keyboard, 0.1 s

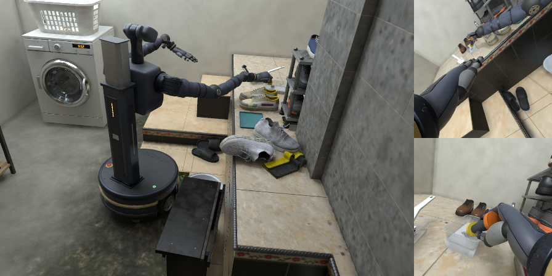R 491 799 2120, 58 66 48, 78 -61 -11, 11, tips 16 32 124, 24 64 126, 6 54 123, -10 43 56, -22 41 51. L -133 747 2209, 19 98 -4, -96 20 20, 30, tips 56 -104 74, 27 -144 97, 4 -153 102, -18 -145 97, -40 -123 85. Base. Camera 1564, 3 53 85, 100 -6 0

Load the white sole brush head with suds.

R> d1 x11
